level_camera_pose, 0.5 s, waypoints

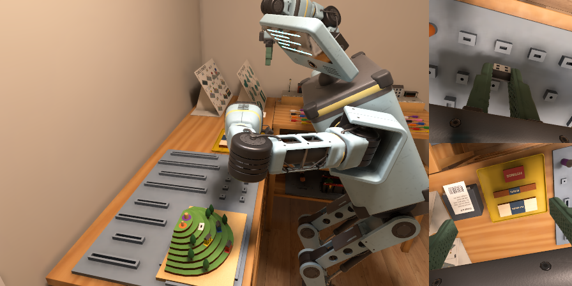R 230 240 1247, 0 100 0, -23 0 -97, 110. L 95 546 883, 0 100 1, -22 1 -98, 20. Base. Camera 635, -1 46 89, 100 2 0
R557560562500600500477500403110 L524636471500600501478501402020 B500500500

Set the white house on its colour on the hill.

R558560562 L503625428500600500483500401018
